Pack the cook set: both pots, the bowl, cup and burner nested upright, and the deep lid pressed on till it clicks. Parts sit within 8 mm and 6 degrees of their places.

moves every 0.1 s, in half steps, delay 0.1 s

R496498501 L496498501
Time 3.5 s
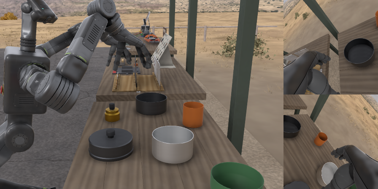C518 R492550496500600500590500543096t515488623i521606624m504606625r487607622l472604602e443555436 L472567600500600500410500457096t515512623i521394624m504394625r487393622l472396602e410534657

hold
Ri501500500r500489501l500498501
Ri502500500m501500500r500458494l502476507
Ri502500500m502500500r502437467l506446496
Rm502500500r503450447l507439468
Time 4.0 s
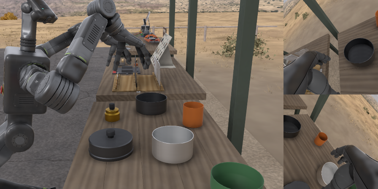C518 R492550496499600500590500543096t515488623i523605624m504606625r487577620l473589608e443555436 L472567600500600500410500457096t515512623i521394624m504394625r487393622l472396602e410534657

Rr502477457l505462455
Rl501489465
Rl500500486
Rr500500498l500501494
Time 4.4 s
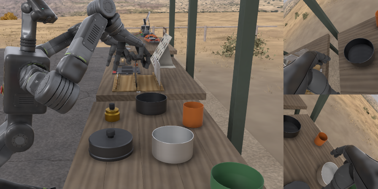C518 R492550496499600500590500543096t515488623i523606624m506606625r490539571l478538564e443555436 L472567600500600500410500457096t515512623i521394624m504394625r487393622l472396602e410534657

Rr500500498
Rr500500498 Li501500500r500511501l500502501
Rr500500498 Li502500500m501500500r500542494l502524507
Li502500500m502500500r502563467l506554496
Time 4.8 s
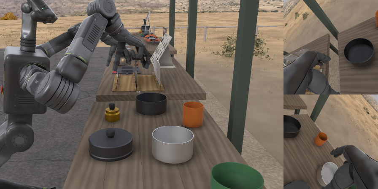C518 R492550496499600500590500543096t515488623i523606624m506606625r490539568l478539560e443555436 L472567600500600500410500457096t515512623i522395624m504394625r487401622l472398603e410534657

Rr500500498 Lr503551448l507561468
Rr500501499 Lr502523457l505538455
Rr500501499 Ll501510465
Ll500499484
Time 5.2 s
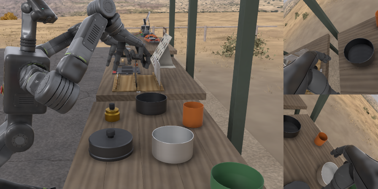C518 R492550496499600500590500543096t515488623i523606624m506606625r490540567l478539560e443555436 L472567600500600500410500457096t515512623i523394624m506394625r490460572l479462570e410534657

Ri500498501 Lr500500498
R510508496500504500500t500506501i500491501m500494500 Lr500499496l501500497
R528524487498508502500t500511501i500486501m500488500 Lr500500498
R547542478497514505500t500511501i501488500m500488500 Lr500500498
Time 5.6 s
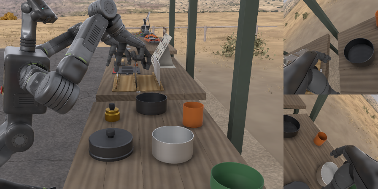C518 R494551495499600500591501541095t515491624i523599626m506603625r490540566l478539560e443555436 L472567600500600500410500457096t515512623i523394624m506394625r490460568l479461560e410534657

R560554472497518505500t500512500i501490500m500488500 Lr500500498
R566560469499520504500t500513500i500489500m500488500
R568560469499520506500t500512500i500488500m500488500
R568560469499518506500t500513500i500489500m500488500
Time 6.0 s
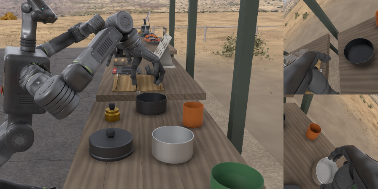C518 R507564489494600499595506529063t515507624i524584626m506586625r490540566l478539560e443558436 L472567600500600500410500457096t515512623i523394624m506394625r490460566l479461560e410534657

R568560469497518505500t500511500i500488500m500488500
R566560469497520505500t500510500i500488500m500488500 L498498502
R566558469499520504500t500509500i500494500m500489500
R568560469499520504500t500508500i500496500m500495500
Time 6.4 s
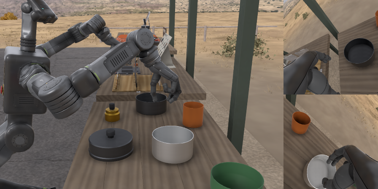C518 R522577482489599498598511515035t515520624i524569626m506571625r490540566l478539560e445558437 L472567600500600500410500457096t515512623i523394624m506394625r490460566l479461560e410534657

R568558469499520504500t500503500m500497500
R566558469501520504500
R564558470501518504500t500506499i499496499m500495499r500500499l501500499
R555548475499516504500t500502500i500499500m500499500
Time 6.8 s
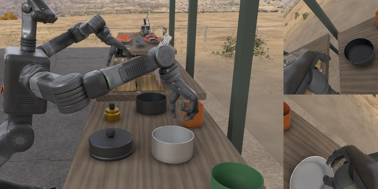C518 R537591475484599500599516501027t515525624i524567626m506567625r490540566l478539560e450557441 L472567600500600500410500457096t515512623i523394624m506394625r490460566l479461560e410534657

R544536481498512502500t500505499i500497499m500498499
R527520490500508500500t500499500i500502500m500502500
hold
Rr500500501
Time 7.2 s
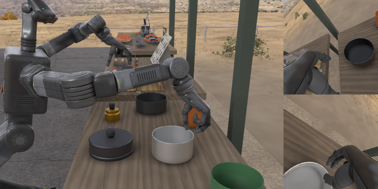C518 R546599471482598501598518493021t515529624i523565625m506565625r490540566l479539559e456555446 L472567600500600500410500457096t515512623i523394624m506394625r490460566l479461560e410534657

hold
hold
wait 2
R496494503
hold
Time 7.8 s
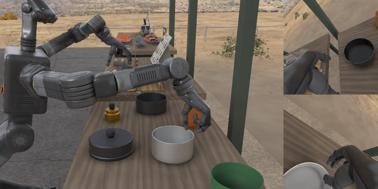C518 R545598471482598501598518493024t515528624i523566625m506566625r490540566l479539559e456555446 L472567600500600500410500457096t515512623i523394624m506394625r490460566l479461560e410534657

R496494503
hold
hold
R498510498
R498524498
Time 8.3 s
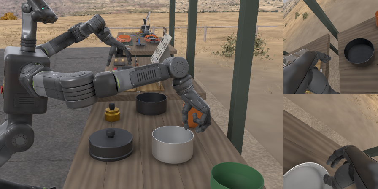C518 R545598471482598501598518493024t515528624i523566625m506566625r490540566l479539559e456555446 L472567600500600500410500457096t515512623i523394624m506394625r490460566l479461560e410534657

R498534498
R498532500
R496526501
R496516501
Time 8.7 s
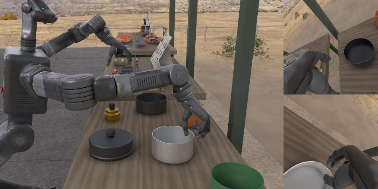C518 R545605471482598501598518493024t515528624i523567625m506566625r490540566l479539559e456557445 L472567600500600500410500457096t515512623i523394624m506394625r490460566l479461560e410534657

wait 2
R498496500
hold
Rt501506500i498496500m498495500
Rt502515498i498490497m498491496
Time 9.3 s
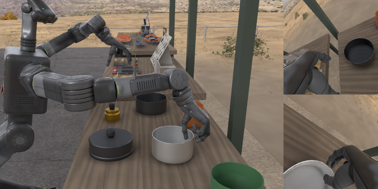C518 R545607471482598501598518493024t515528624i523567625m506566625r490540566l479539559e456558445 L472567600500600500410500457096t515512623i523394624m506394625r490460566l479461560e410534657

Rt503522493i499490497m499491496
Rt504522492i500490497m500491496
Rt504521490i500491496m501491495
Rt503521487m500491495
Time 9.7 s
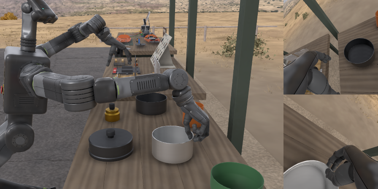C518 R545607471482598501598518493000t518543621i522559623m504556621r490540566l479539559e456558445 L472567600500600500410500457096t515512623i523394624m506394625r490460566l479461560e410534657

Rt502521487m500491495
Rm500491495
hold
Rm501492495
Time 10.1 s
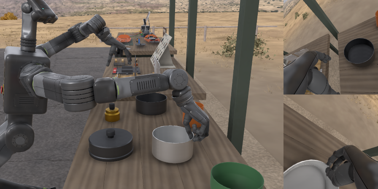C518 R545608471482598501598518493000t519545620i523559623m504555620r490540566l479539559e456558445 L472567600500600500410500457096t515512623i523394624m506394625r490460566l479461560e410534657

Rt501520489
hold
hold
R496478511
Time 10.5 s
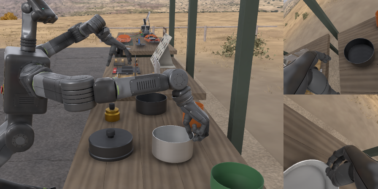C518 R545608471482598501598518493000t519545620i523559623m504555620r490540566l479539559e456558445 L472567600500600500410500457096t515512623i523394624m506394625r490460566l479461560e410534657

R494460523
R489454556
R485458585e520478525
R484462602e523472531
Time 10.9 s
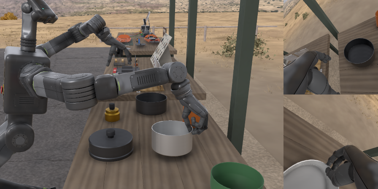C518 R544602476482598501598518493000t519545620i523559623m504555620r490540566l479539559e457556446 L472567600500600500410500457096t515512623i523394624m506394625r490460566l479461560e410534657

R482466606500500502500e528468536
R481468608e531474540
R483466608e534476545
R481470608e532474550
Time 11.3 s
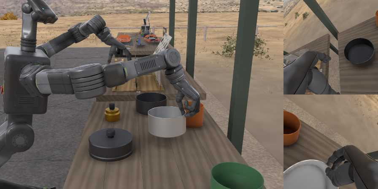C518 R541595499482598501598518493000t519545620i523560623m504555620r490540566l479539559e462550453 L472567600500600500410500456096t515512623i523394624m506394625r490460566l479461560e410534657

R481470608e531470554
R481472608
R483472608
R483476608
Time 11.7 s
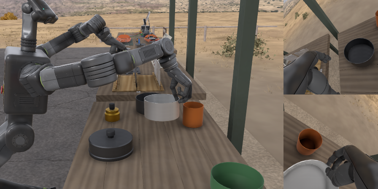C518 R538589522482598501598518493000t519545620i523560623m504555620r490540566l479539559e469544464 L472567600500600500410500457096t515512623i523394624m506394625r490460566l479461560e410534657

R483476608
R481476608
R481478608e520474586
R481480608
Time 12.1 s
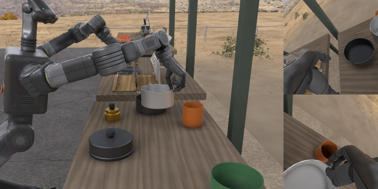C518 R535585546482598501598518493000t519545620i523560623m504555620r490540566l479539559e475539481 L472567600500600500410500457096t515512623i523394624m506394625r490460566l479461560e410534657

R483482608
R483488608
R482496604
R485506581
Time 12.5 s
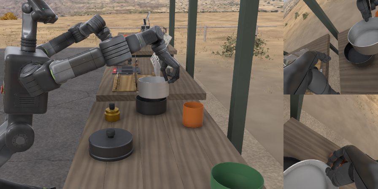C518 R531582569482598501598518493000t519545620i523560623m504555620r490540566l479539559e478535500 L472567600500600500410500457096t515512623i523394624m506394625r490460566l479461560e410534657

R487514557
R494510527
R497500509502500500500
R498496498
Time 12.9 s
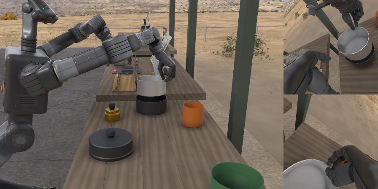C518 R529584583482598501598518493000t519545620i523560623m504555620r490540566l479539559e478536512 L472567600500600500410500457096t515512623i523394624m506394625r490460566l479461560e410534657

hold
R498498498
R497502496504500501500
R495508493506500501500
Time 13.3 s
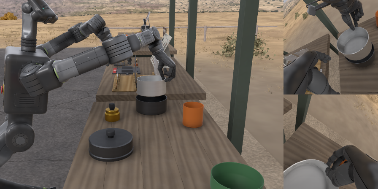C518 R529584583482598502598518493000t519545620i523560623m504555620r490540566l479539559e478536512 L472567600500600500410500457096t515512623i523394624m506394625r490460566l479461560e410534657

R495510493506500501500
R497514496
R498530500
R498548500
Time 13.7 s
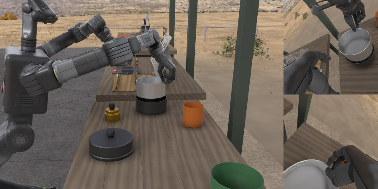C518 R529587582481598505598519494000t519545620i523560623m504555620r490540566l479539559e479538508 L472567600500600500410500457096t515512623i523394624m506394625r490460566l479461560e410534657

R498562500
R498562498
R498552498e504516501
R496536501e503510506
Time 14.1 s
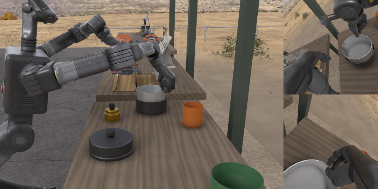C518 R529600582481598505598519493000t519545620i523560623m504555620r490540566l479539559e481544508 L472567600500600500410500457096t515512623i523394624m506394625r490460566l479461560e410534657

R496518503e503510508
hold
hold
hold
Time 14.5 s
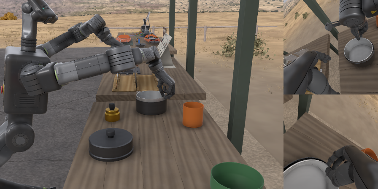C518 R529606582481598505598519493000t519545620i523560623m504555620r490540566l479539559e481545508 L472567600500600500410500457096t515512623i523394624m506394625r490460566l479461560e410534657

hold
hold
R498496498
hold
R498496498
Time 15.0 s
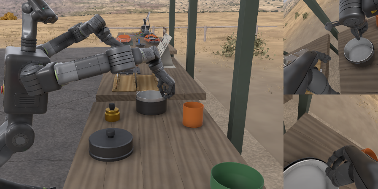C518 R529606582481598505598519493000t519545620i523560623m504555620r490540566l479539559e481545508 L472567600500600500410500457096t515512623i523394624m506394625r490460566l479461560e410534657

hold
hold
Rt500511495i499495498m500496498 L486496525
Rt501500500i500499500m500499500 L472494553
Rt500499500i500501500m500501500 L462492577
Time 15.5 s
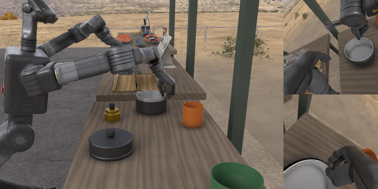C518 R529606581481598505598519493000t519544620i523560623m504555620r490540566l479539559e481545508 L472567602500600500410500457096t515512623i523394624m506394625r490460566l479461560e409534658

Rt500499500i500501500m500502500 L455492588
Rt500499499i500502500m500503500 L454492590e427514560
R498494498500500498500t500498500i500502500m500503500 L456492590
R498476498i500502500 L456490590
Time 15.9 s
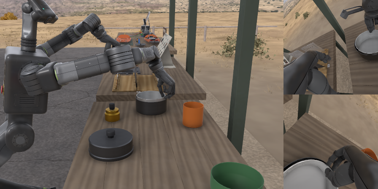C518 R529606582481598505598519493002t519542620i523562623m504557620r490540566l479539559e481545508 L463566620500600500410500457096t515512623i523394624m506394625r490460566l479461560e395537671

R499460492t498492502i500503501m501503502 L456492590
R502460461500502498500t497490503m501504504 L455492588
R506472424499506494500t497490503i501502502m502505504 L458492582
R510482399499508492500t498493502m501505502 L466492566
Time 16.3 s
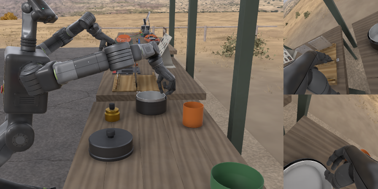C518 R529599579483598505598518493012t518535622i523565624m504561622r490540566l479539559e480542504 L454564640500600500410500457096t515512623i523394624m506394625r490460566l479461560e378543682

R511490393498506490500t499496501m501503501 L475494547e454512513
R511494391498506490500t499497501m501502501 L488496524e475502506
R511494393497506492500
R511494393497506492500
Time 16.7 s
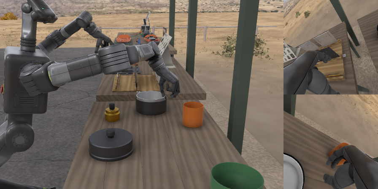C518 R532597556490599505599510488022t516528624i524566626m506566625r490540566l479539559e477541485 L448564651500600500410500457096t515512623i523394624m506394625r490460566l479461560e368546685

R510496395497506492500
R509496393496508490500
R510496395496508490500
R510494395498506490500
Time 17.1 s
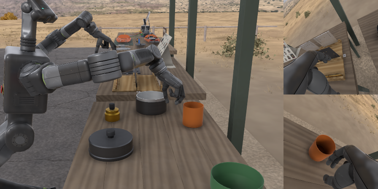C518 R535596533497600503598504482024t515527625i524566626m506566625r490540566l479539559e471545467 L448564651500600500410500457096t515512623i523394624m506394625r490460566l479461560e368545685

R510496395499506492500
R510496395497506492500e456522440
R510496397496506490500e457518448
R510496395496508490500
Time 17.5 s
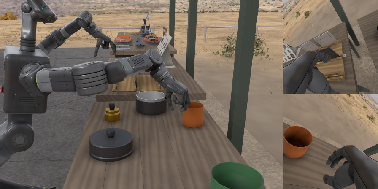C518 R537596510503600502597497478024t515527625i524566626m506566625r490540566l479539559e462550452 L448564651500600500410500457096t515512623i523394624m506394625r490460566l479461560e368546685

R510496395496508490500
R509498393496506490500
R512496395496506490500
R510496397497506492500
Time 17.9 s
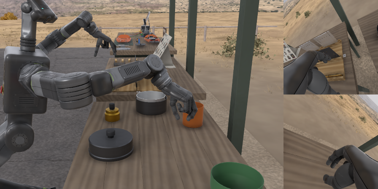C518 R540596487510599499596490473024t515527625i524566626m506566625r490540566l479539559e452556442 L448564651500600500410500457096t515512623i523394624m506394625r490460566l479461560e368545685

R510498397495508493500
R510498395494508491500
R510496395496506490500
R510496395496506490500
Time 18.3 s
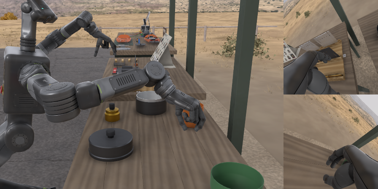C518 R543596464516599496594484469024t515527625i524566626m506566625r490540566l479539559e444563436 L448564651500600500410500457096t515512623i523394624m506394625r490460566l479461560e368546685

R508496397496508490500
R508498397494508491500
R510496399494506491500
R510498397494506491500e489514496
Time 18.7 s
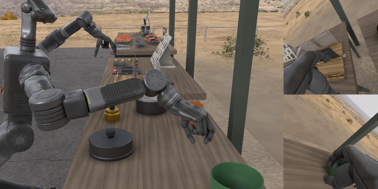C518 R546596441522597492591477465024t515527625i524566626m506566625r490540566l479539559e438566432 L448564650500600500410500457096t515512623i523394624m506394625r490460566l479461560e368546685

R509498403496506490500e494512499
R505498420497506492500e496506501
R505494442497504494500
R501496469497502496500
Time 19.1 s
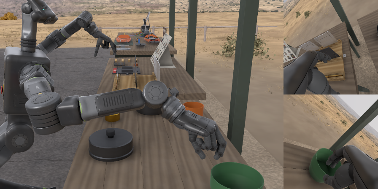C518 R549596420527596489588471461024t515527625i524566626m506566625r490540566l479539559e436568432 L449563650500600500410500457096t515512623i523394624m506394625r490460566l479461560e368546685

hold
hold
hold
hold
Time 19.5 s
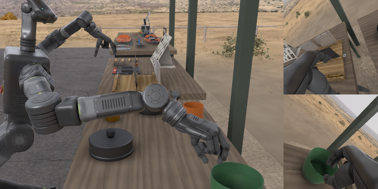C518 R549596416528595487587469461024t515527625i524566626m506566625r490540566l479539559e436568432 L448564651500600500410500457096t515512623i523394624m506394625r490460566l479461560e368546685

hold
L496498503
L496496503
R498496502
L496498501
hold
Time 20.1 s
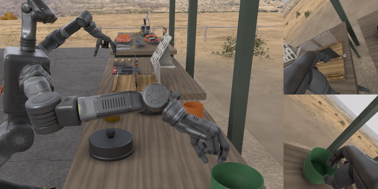C518 R549596416528595487587469461024t515527625i524566626m506566625r490540566l479539559e436568432 L448563651500600500410500457096t515512623i523394624m506394625r490460566l479461560e368546685

hold
R499510504t500506500i500494500m500495500
R497524505
R496532503t500506500i500494500m500495500
R498532502t500505500i500494500m500495500
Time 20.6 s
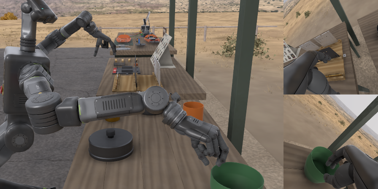C518 R549599417528595487587469461016t515531625i524562626m506562625r490540566l479539559e436568432 L448563651500600500410500457096t515512623i523394624m506394625r490460566l479461560e368546685

R498524502t500505500i500494500m500495500
R498514500t500505500i500494500m500495500
R498506500t500505500i500494500m500495500
Rt500506500m500495500
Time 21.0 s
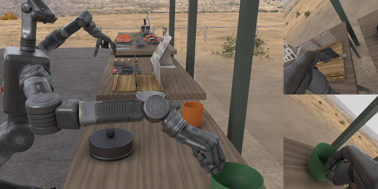C518 R549605417528595487587469461004t515537625i524555626m506557625r490540566l479539559e435569431 L448563651500600500410500457096t515512623i523394624m506394625r490460566l479461560e368546685

Rt500505498i499496498m500498499
Rt501514494i497491496m499495496r500500498l500500498
Rt502523489i496488494m499490494r500500497
Rt503526488i497487494m499488493r500500497l501500497
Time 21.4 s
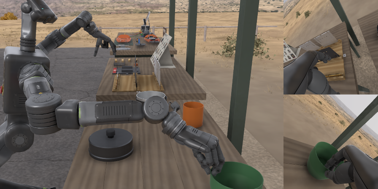C518 R549605417528595487587469461000t515539625i524553626m506555625r490540566l479539559e435569431 L448563651500600500410500457096t515512623i523394624m506394625r490460566l479461560e368546685

Rt504524489m499488494r500500497
R496492503r500500497l501501498
R495476509r500500497l500500498
R491458520500496500500r500500497l500500498
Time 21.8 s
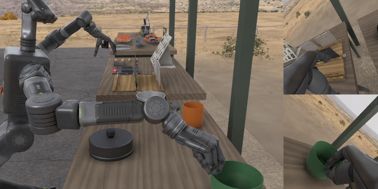C518 R549605417528595487587469461000t515540624i525552625m507555625r490540562l479539556e435569431 L448563651500600500410500457096t515512623i523394624m506394625r490460566l479461560e368546685

R483452547500490500500
R474456577500484500500r500501497l500501498e481516495
R468460594500482498500e481518493
R467464600500482500500e485516496
